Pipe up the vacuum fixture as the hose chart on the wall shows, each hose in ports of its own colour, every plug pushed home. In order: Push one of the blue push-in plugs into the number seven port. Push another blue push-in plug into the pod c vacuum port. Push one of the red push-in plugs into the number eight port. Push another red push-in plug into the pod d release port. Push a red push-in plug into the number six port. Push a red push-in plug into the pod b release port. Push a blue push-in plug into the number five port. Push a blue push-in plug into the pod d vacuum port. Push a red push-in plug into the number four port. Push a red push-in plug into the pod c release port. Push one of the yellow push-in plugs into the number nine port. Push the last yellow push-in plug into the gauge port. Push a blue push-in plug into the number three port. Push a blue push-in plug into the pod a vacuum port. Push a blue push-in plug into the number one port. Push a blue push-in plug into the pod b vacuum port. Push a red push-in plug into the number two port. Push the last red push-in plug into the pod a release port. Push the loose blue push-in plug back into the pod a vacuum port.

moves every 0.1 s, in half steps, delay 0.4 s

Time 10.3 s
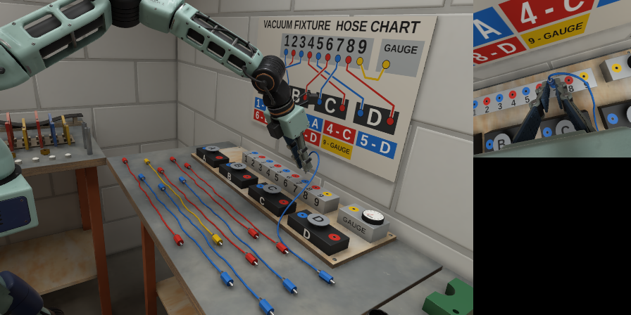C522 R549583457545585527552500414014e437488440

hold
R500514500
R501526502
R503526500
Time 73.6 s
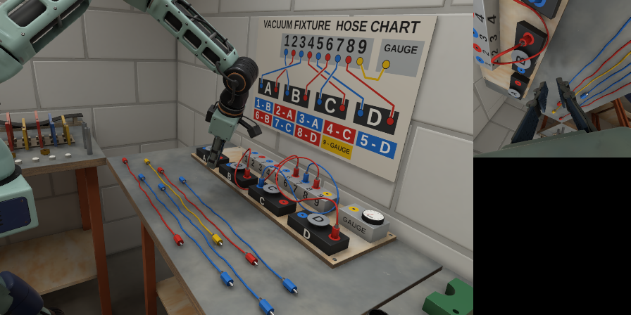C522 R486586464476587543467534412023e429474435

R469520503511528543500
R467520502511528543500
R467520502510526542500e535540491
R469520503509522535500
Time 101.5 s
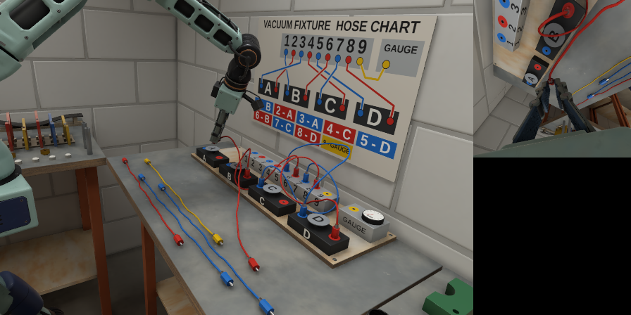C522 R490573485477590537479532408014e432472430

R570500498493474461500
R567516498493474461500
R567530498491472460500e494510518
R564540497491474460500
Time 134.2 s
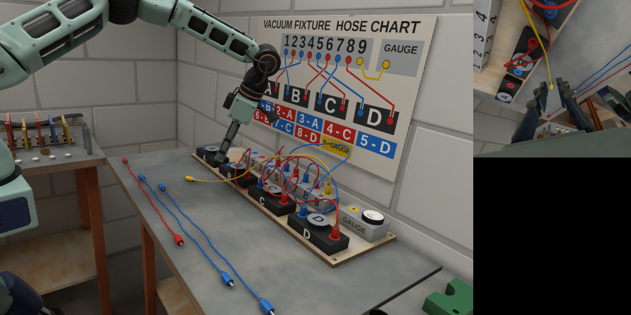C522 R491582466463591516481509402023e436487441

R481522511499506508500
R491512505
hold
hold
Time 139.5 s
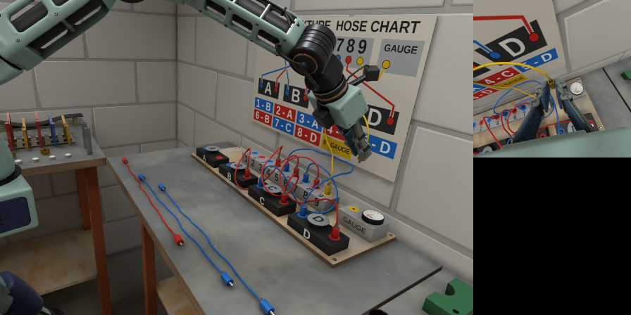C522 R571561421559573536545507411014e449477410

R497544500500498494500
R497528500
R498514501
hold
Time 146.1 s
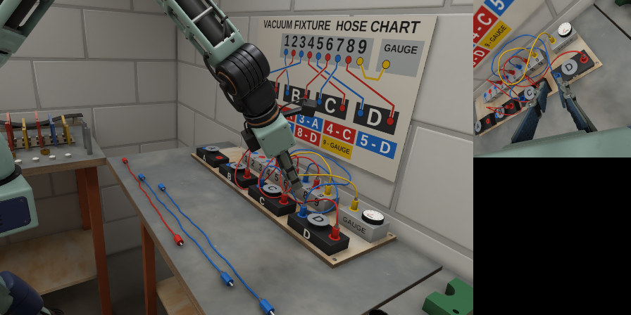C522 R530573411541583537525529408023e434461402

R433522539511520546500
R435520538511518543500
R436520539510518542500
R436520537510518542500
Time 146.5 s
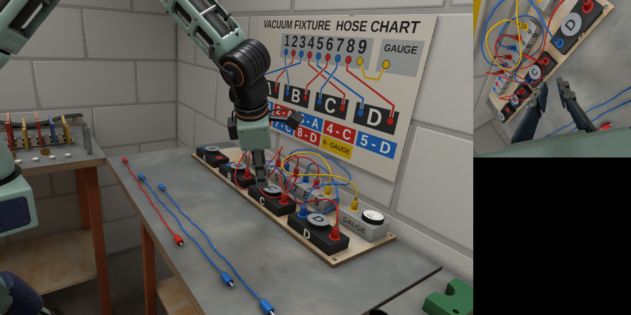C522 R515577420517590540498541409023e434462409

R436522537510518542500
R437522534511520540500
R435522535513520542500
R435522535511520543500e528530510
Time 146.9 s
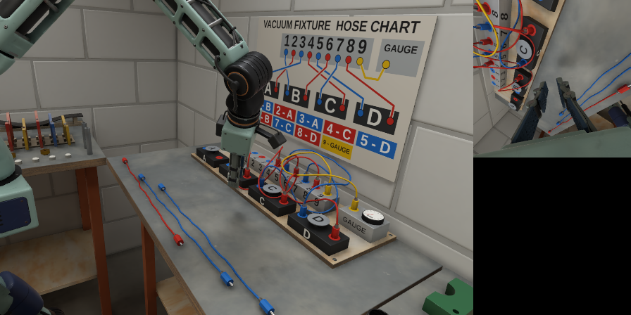C522 R500582429494589545470542414023e436466412

R435522535510518542500e526532512
R434524536510518542500e528532508
R432524535511520543500e530534503
R431524536511520543500e530536503
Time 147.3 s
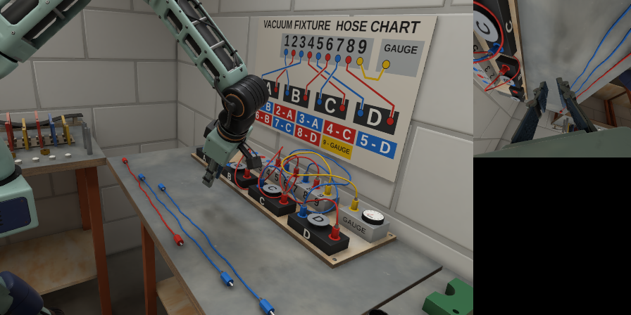C522 R486586437475580555445535424023e441471414

R434524536510518539500e528538505
R438522533508516533500e522534504
R450518525507512526500e515526505
R462512517504508517500
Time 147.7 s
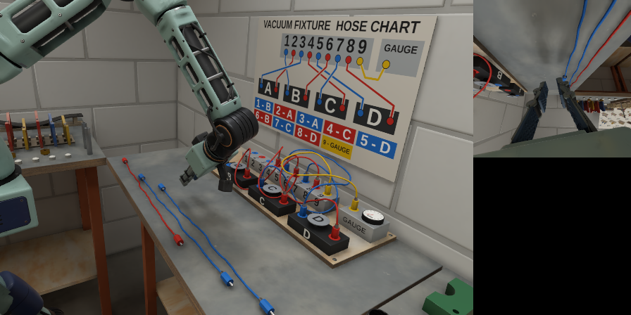C522 R471592445460565565426519436023e447478416

R476506513502504509500
R490502506
hold
hold
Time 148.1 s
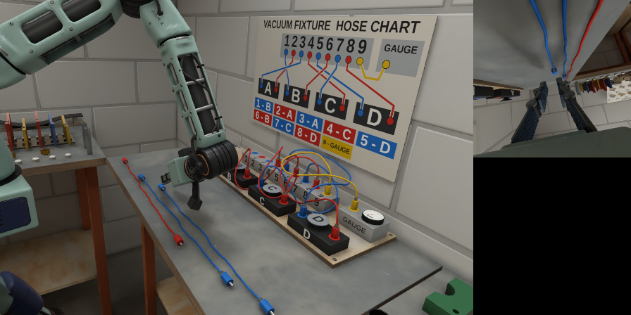C522 R458596452454549574416502446023e452485417

hold
hold
R498508504
R494514508
R491520514
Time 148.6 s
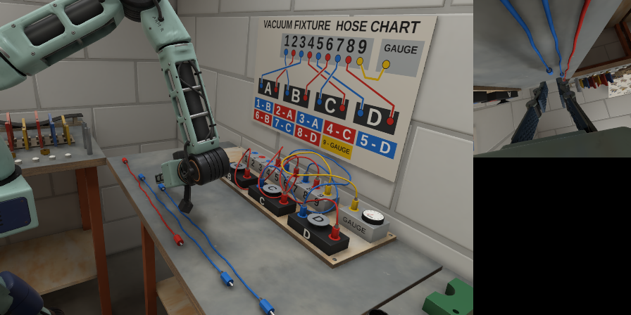C522 R455597453453547575415500448023e452486417

R490524516500498500500
R492526512
R494522508
R498514504
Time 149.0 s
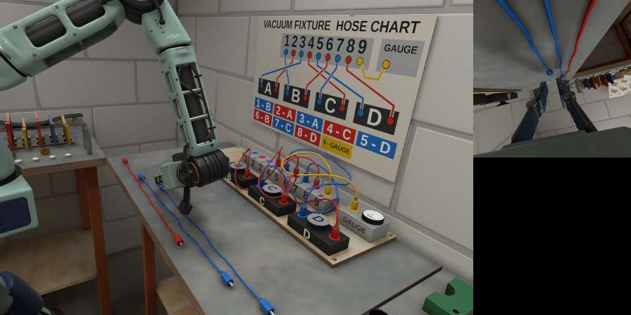C522 R454599454453547575415500448023e453487418

R498508501500500500476
R500504500
hold
hold
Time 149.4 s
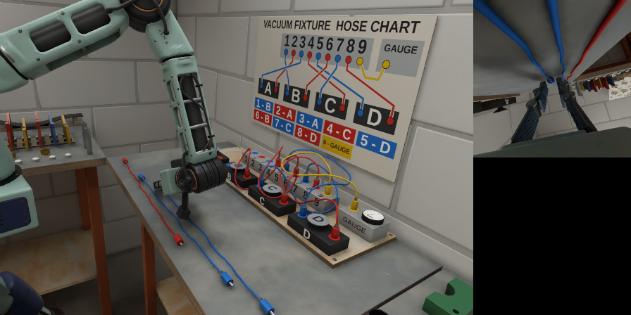C522 R453604457453547575415500447023e454490420

R500498500
R502492499
R505482496500498497500
R509466492498494491500
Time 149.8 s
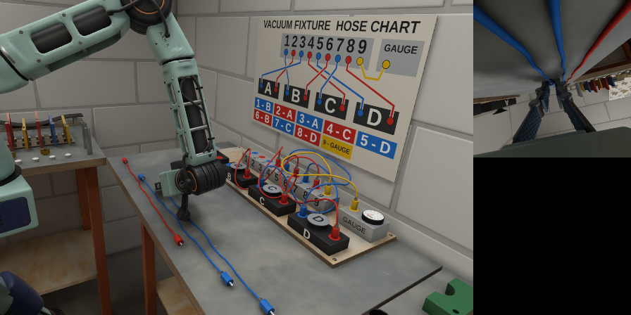C522 R452605457453547575415500447014e455491420

R518454493497488484500
R530450501495482476500
R545450512492478470500
R558452524491474465500e453458519
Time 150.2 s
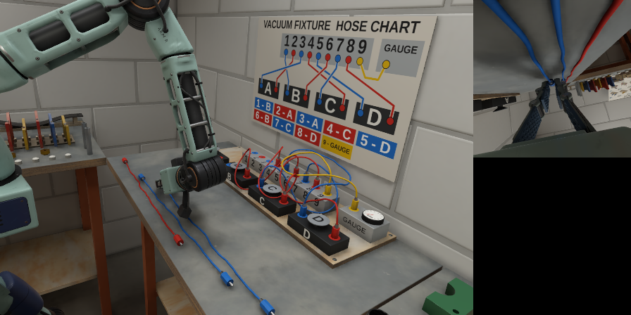C522 R453602456453548574416501446014e454490419

R567458532491472463500e457470524
R568462536493472461500
R568460536491472460500
R568462536491474460500
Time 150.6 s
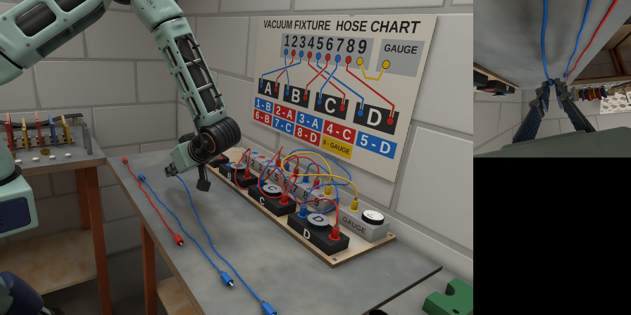C522 R461591457454560565426514434014e445478420

R567462537493474461500
R564464537491474463500
R563466536490474461500
R563464536491472460500
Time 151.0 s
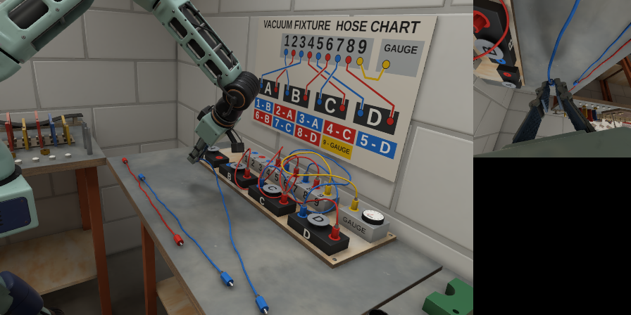C522 R476582465461577550449527418014e437473424

R561466534493472461500
R564466534491472460500e480502526
R561470534491472460500
R560478535491472460500
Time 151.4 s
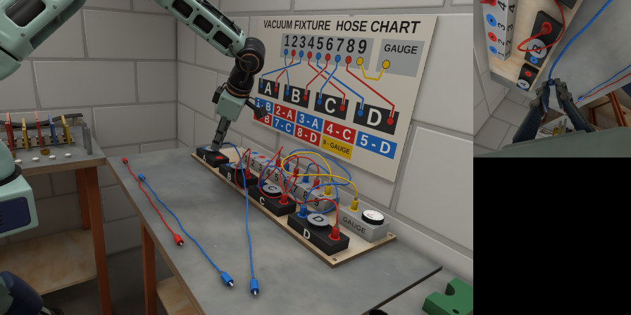C522 R491574473476590538476532408014e432471428

R560488533491472460500
R557506530491472460500
R556522531491472460500
R555536529491474460500
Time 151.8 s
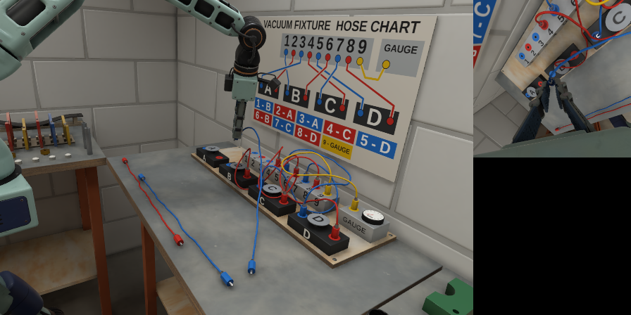C522 R505567480497596529507529404014e428472433

R551544528491474460500
R542548521494476466500
R537548518495482473500
R528546510497490481500
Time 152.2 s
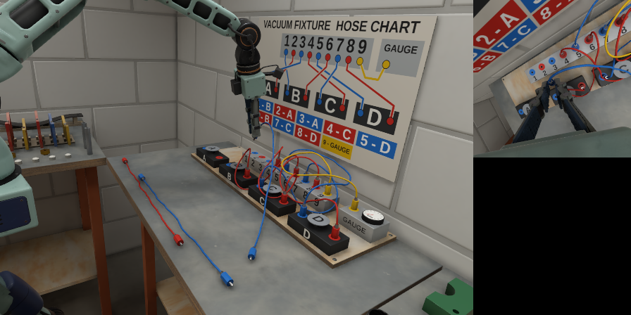C522 R517569487520595524534516407014e427475438

R515540505499494490500
R506526500
R500516500
R500508500
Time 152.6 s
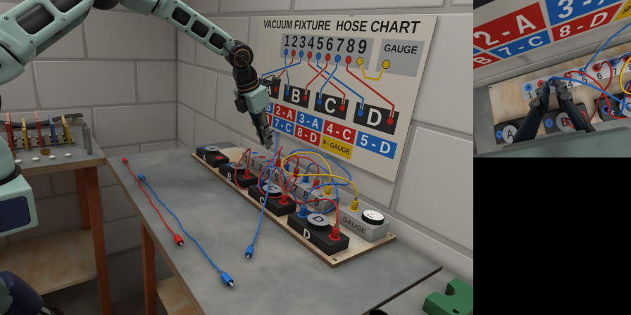C522 R527579492537590524551502414014e427480442

hold
hold
hold
R500510500499500498500
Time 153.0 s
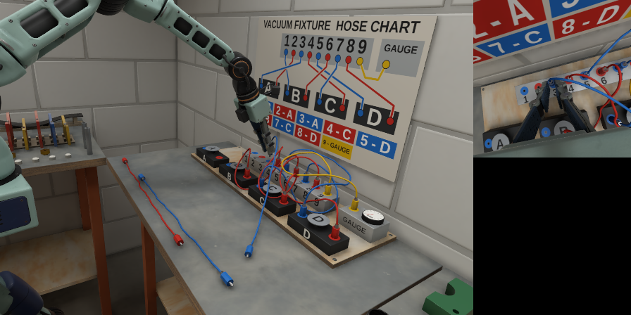C522 R528585493539589525552500415014e429482443

R500520500
R498522501
R498518501498500501500
R497520500
R497526500498500504500
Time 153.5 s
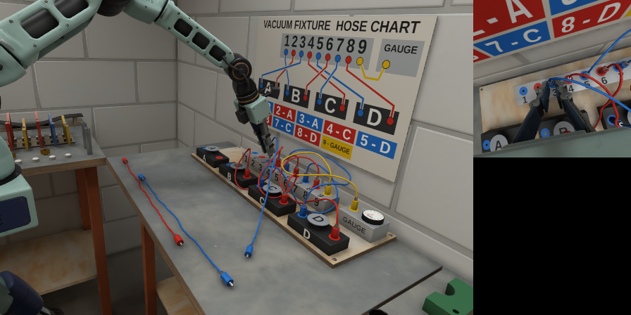C522 R528586492540588524552500415014e429483444

R496532501497498505500
R493536501
R493534501497500505500
R493526501
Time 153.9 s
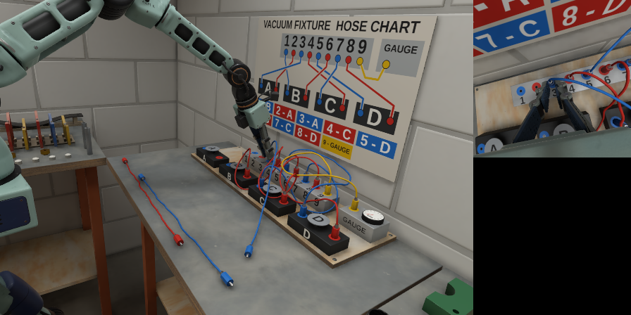C522 R528589493540588524552499415014e430485445

R494516500498500504500
R496506498e495502504
R497498500500500503500
R499494498500500500500
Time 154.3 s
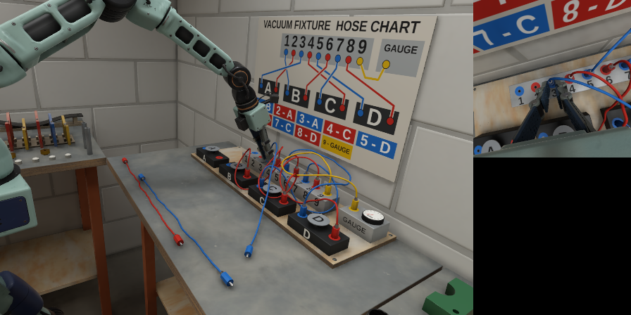C522 R528591493540589524552499415014e431486445

hold
hold
R499498498
hold
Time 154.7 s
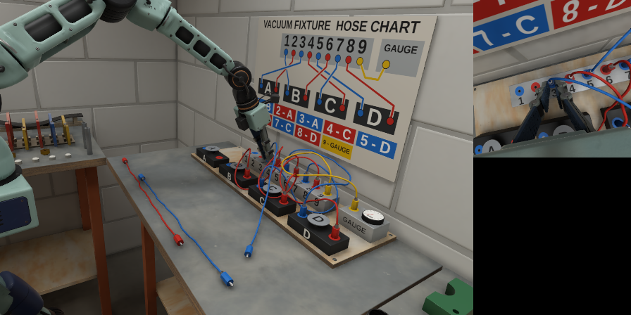C522 R528591493539589524552499415014e430486445

hold
hold
R500500500
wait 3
R500500500500500500510
R500500500500500500509
hold
hold
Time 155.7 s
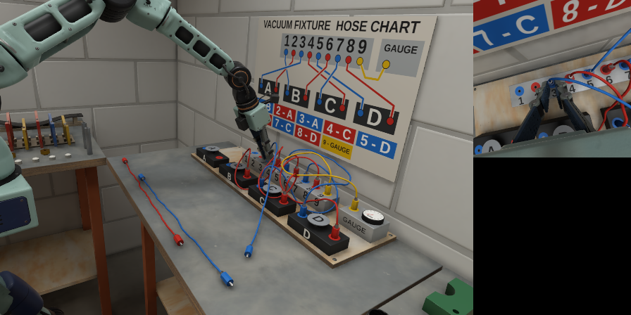C522 R528591493540589524552499415014e430486445

hold
R499494498
R495486497
R489470494
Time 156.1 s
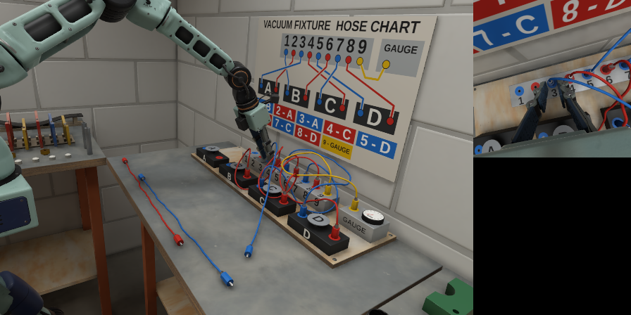C522 R528591493540589524552499415023e430486445

R480456489497498503500
R473436484491496505500
R466418479485492510500
R464414471478488517500
R467424459472484522500
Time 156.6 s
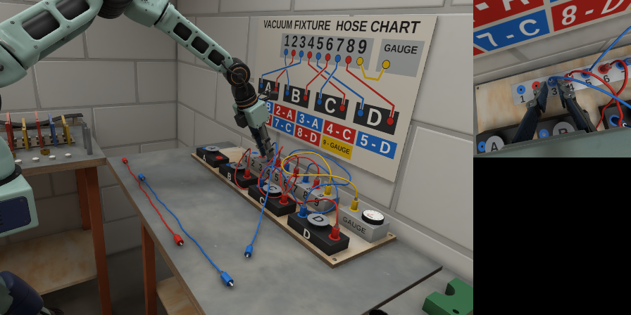C522 R527587492540589524552499415023e428483444

R476446444467482523500
R484472427467482523500
R491494410467482523500
R496508400468482525500
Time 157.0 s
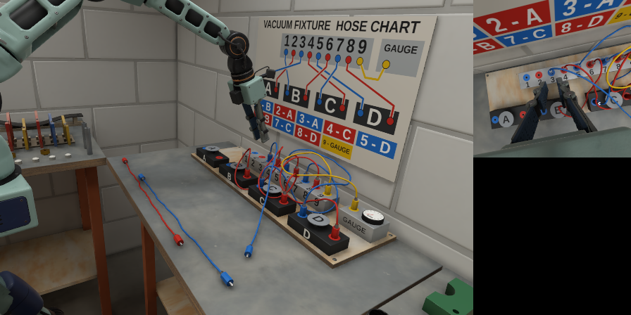C522 R520571487532593517557495418023e423475442

R496516395468482525500e536528498
R497522396467482523500
R496530395467482523500
R496536395467480523500
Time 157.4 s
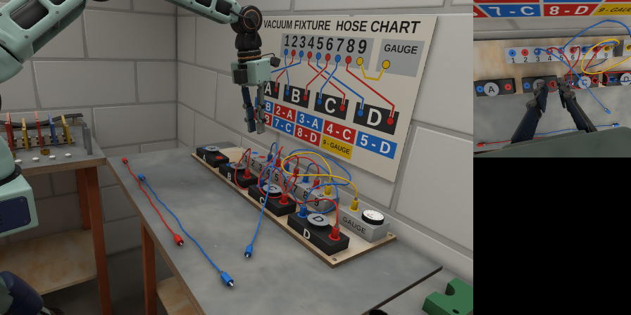C522 R516563472515599497569487429023e427476439

R496540395466480525500
R495542393466480525500
R496544398467482523500
R494544399466482522500
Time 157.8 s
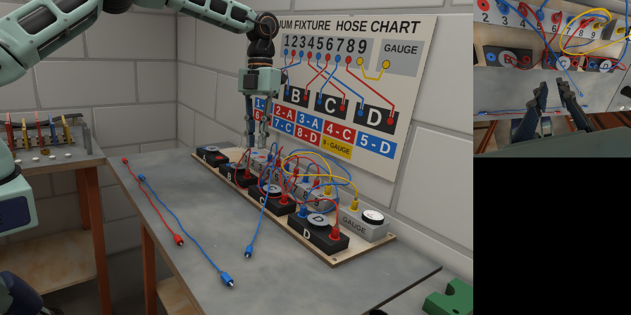C522 R515567449499597475581486443023e434482439

R495550403466482522500
R494558410469482522500
R497558423473484518500
R497556436478486514500
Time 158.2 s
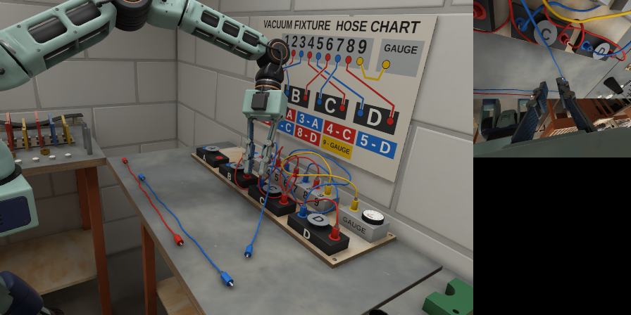C522 R514576426488586451591490459023e441491439

R498544454485490510500
R498530473491496505500
R498516486496498501500
hold
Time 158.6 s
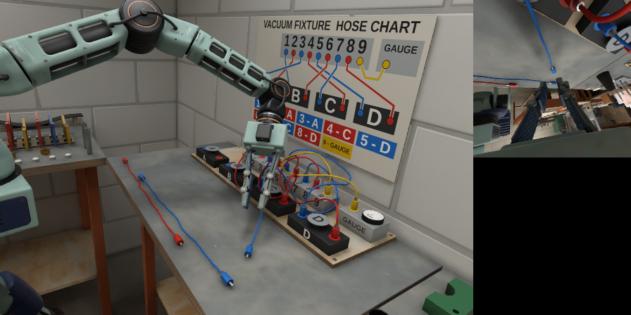C522 R513588406483570431596497473023e446502441

hold
hold
hold
R499506496e498506504
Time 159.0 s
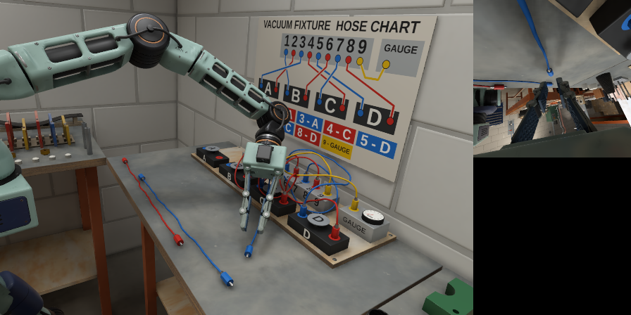C522 R512595399482563425597500477023e448509442

R498516491501500502500e500510503
R499526487
R500530484
R497528487
R496522493
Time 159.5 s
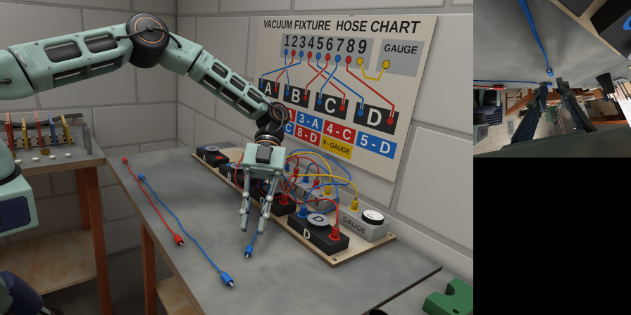C522 R512596399483563425597500477023e448509442

R499516496
R500510497
hold
hold
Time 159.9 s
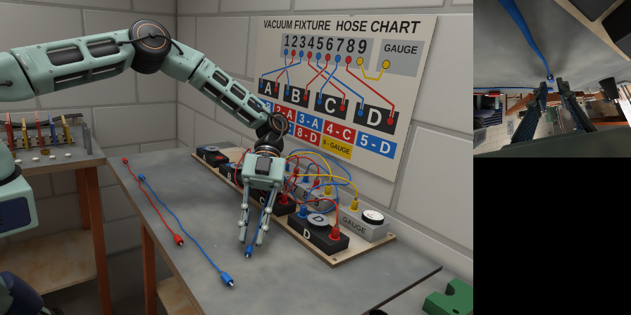C522 R512602396482564425597501477023e449512442

R500500500500500500476
hold
hold
hold
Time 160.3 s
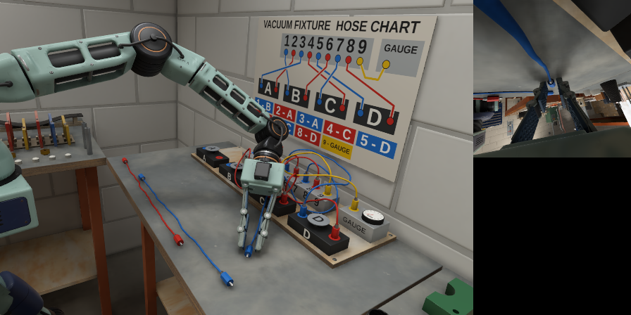C522 R512604395482564425597501478023e450513442

R500498500
R500492503502502499500
R501482507
R502466514505502496500
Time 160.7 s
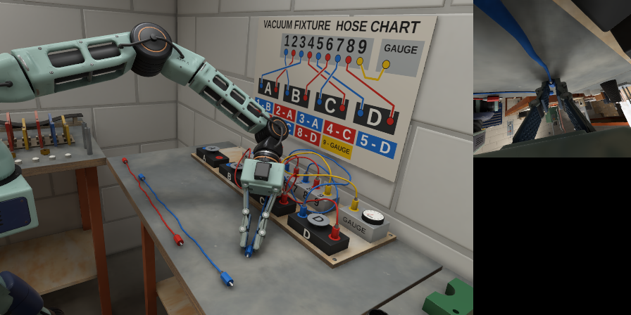C522 R512604395482564425597501478014e450513442

R501452523509504495500
R497440537513506491500
R492436552518508487500
R487430567522512483500
